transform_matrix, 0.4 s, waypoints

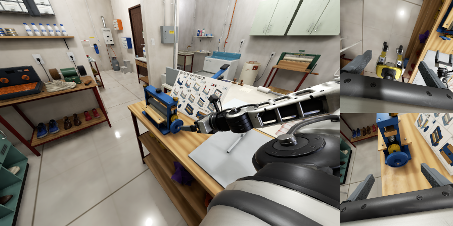R 351 -399 164, 82 -5 -57, -5 -100 1, 110. L 403 15 531, 0 0 -100, 0 -100 0, 110. Base. Head -40 34. Camera 108 -57 496, 63 -53 -56, -64 -77 0
right matrix: 0.572 -0.054 0.818 0.351 -0.026 -0.999 -0.048 -0.399 0.820 0.006 -0.573 0.164; gripper: 0.110
left matrix: 1.000 0.001 0.001 0.403 0.001 -1.000 -0.001 0.015 0.001 0.001 -1.000 0.531; gripper: 0.110
base: 0.000 0.000 0.000
head: -0.698 0.600

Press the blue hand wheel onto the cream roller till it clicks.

done
